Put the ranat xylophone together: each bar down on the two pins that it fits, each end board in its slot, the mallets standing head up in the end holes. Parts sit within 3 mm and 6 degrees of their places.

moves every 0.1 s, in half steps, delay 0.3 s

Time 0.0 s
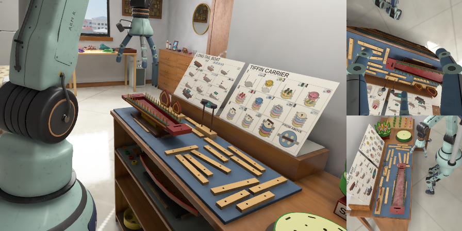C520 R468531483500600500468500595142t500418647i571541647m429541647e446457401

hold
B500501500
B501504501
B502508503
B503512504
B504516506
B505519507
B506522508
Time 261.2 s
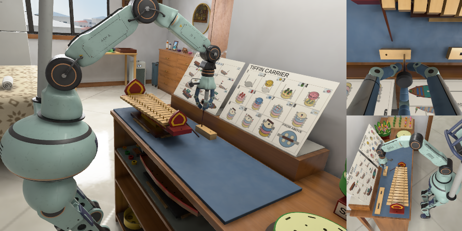C520 R540587533500600500500500600011t500488647i512507647m488507647e467486505

Rt500502499i497499499m502499499
Rt500504497i494496496m506496496
Rt500505497i492495495m509495495
hold
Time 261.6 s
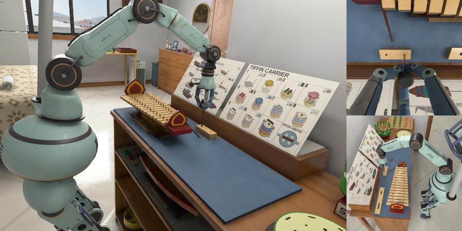C520 R540587533500600500500500600004t500492647i509505648m490506647e467486505

Rm508496496
hold
Ri492497496
R500498500
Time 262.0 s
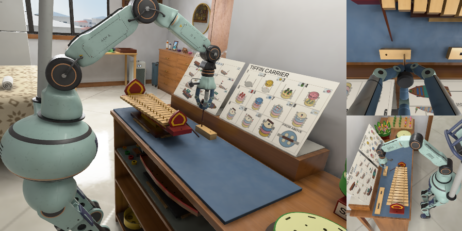C520 R540587533500600500500500600003t500492646i509504647m491505647e467486505

R500482500
R500466500
R500456500
R500456500
R500456500
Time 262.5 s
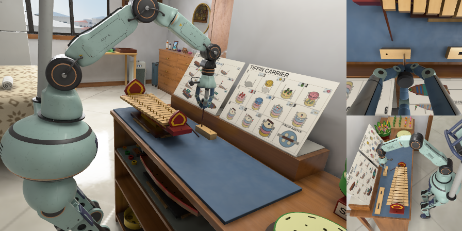C520 R540583533500600500500500600003t500492646i509505647m491505647e466485505

R498456503500502500500
R484460528
R467466555500502500500
R457472575499504502500
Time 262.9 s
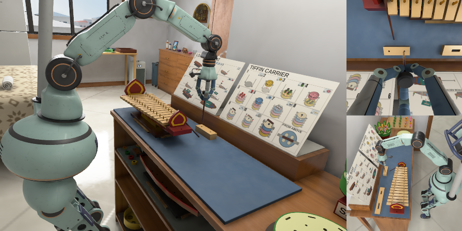C520 R540573533500600500501500600002t500492646i509505647m491505647e463481504

R450478584501506503500
R448480588502506501500
R446482587500506500500
R443482587500506500500
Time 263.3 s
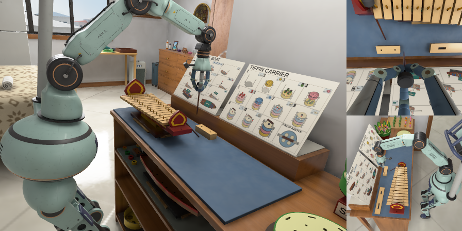C520 R531567548500600500504500600002t500492646i509505647m491505647e458479509

R444482586502506501500
R443482584502506501500
R441484583500506500500
R437484583500506500500m508497496
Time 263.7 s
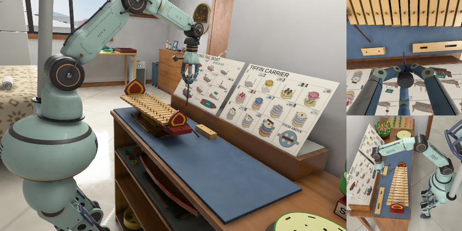C520 R518563567500600500508500600002t500492646i509505647m491505647e452478516

R438484581502508501500
R437482578502508501500
R434480576502508501500
R431480574502508501500
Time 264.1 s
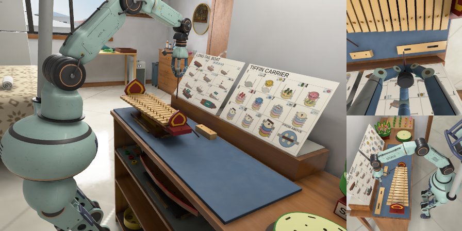C520 R505559585500600499514501599002t500492646i509505647m491505647e447479524

R426480573500508500500
R423478566500510500500
R421476560502510501500
R415474554502510501500
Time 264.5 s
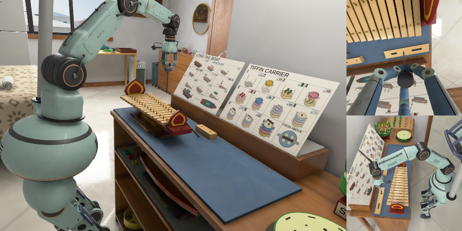C520 R491555600500600500519500598002t500492646i509505647m491505647e443480529

R412472544502512501500
R409470530500514500500
R404472517500514500500
R401488496502514501500
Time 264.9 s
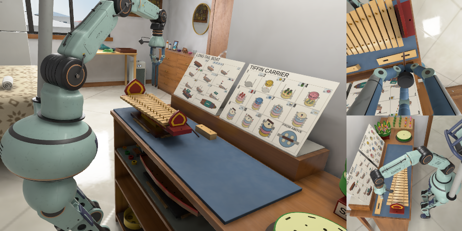C520 R471549614500600500528500596002t500492646i509505647m491505647e433480536

R406508478501514503500
R429538469499512502500
R453564470499508502500
R475564483
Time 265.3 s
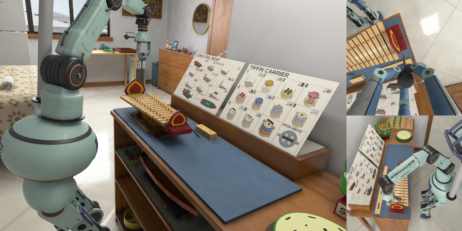C520 R450547613500600500538500592002t500492646i509505647m491505647e424472531

R492548494
R498528499
R501512498
R501506498
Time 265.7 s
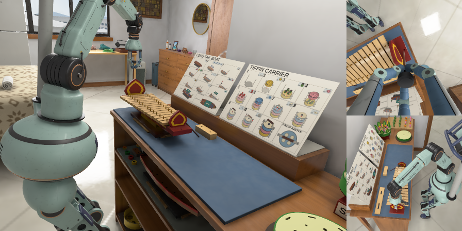C520 R443559609500600500542500591002t500492646i509505647m491505647e422470529

R500504500
R500504500
hold
R500500500
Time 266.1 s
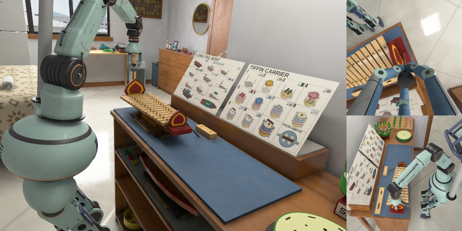C520 R443561609500600500542501591002t500492646i509505647m491505647e422471530

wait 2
R502506501501502498500
R503510502
R501512503503500499500
R501512503
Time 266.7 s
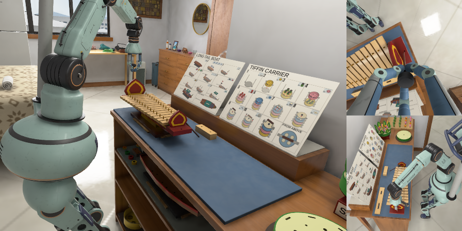C520 R443562609499600500542501591002t500492646i509505647m491505647e422471530

hold
R501502498
hold
hold
